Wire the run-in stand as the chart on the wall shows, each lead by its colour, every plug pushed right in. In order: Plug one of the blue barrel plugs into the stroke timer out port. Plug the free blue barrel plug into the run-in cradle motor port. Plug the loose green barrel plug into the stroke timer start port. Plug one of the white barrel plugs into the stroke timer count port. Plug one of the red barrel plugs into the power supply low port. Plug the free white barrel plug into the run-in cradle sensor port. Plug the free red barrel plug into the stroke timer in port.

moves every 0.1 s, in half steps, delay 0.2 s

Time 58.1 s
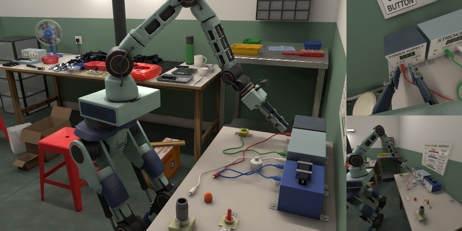C521 R601621538566566462450501413030e513501568

R422498437497538501500
R421502434499540502500
R422502432500540500500
R419502429500540500500
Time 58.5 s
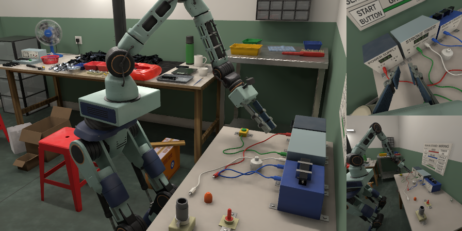C521 R584619527553565446428500430030e507496573

R421502430499538502500
R423502431499538502500
R419502429497540501500
R419502429500540500500
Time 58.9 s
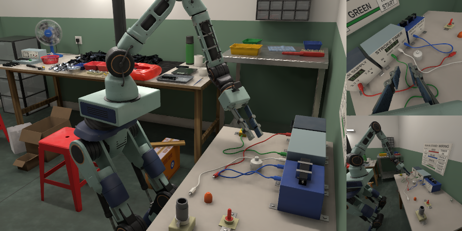C521 R566619512535565433411501454030e506494572

R423500431500538500500
R422500428500538500500
R421502430499538502500
R421502430499538502500
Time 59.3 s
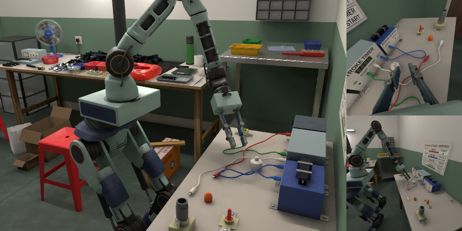C521 R549619497515565425402501482030e506494567

R425500431500538500500
R423502431500538500500
R424506429500538500500
R429512431499538502500e518520458
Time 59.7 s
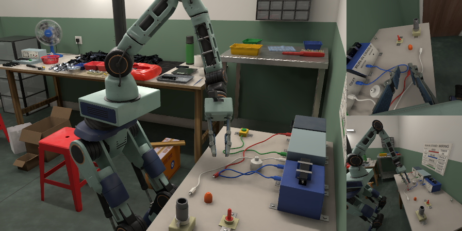C521 R531619482492565424401501511030e507494560

R438522437499538502500e525530456
R448530443500534500500e527536453
R466532457500526500500
R481530473500518500500
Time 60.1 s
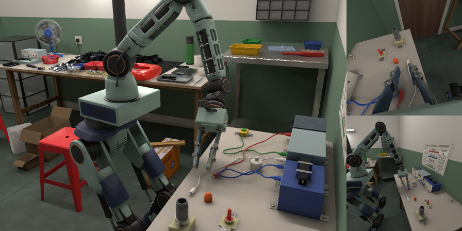C521 R516623468471565430408500538030e511499550

R494518489500508500500
hold
hold
hold
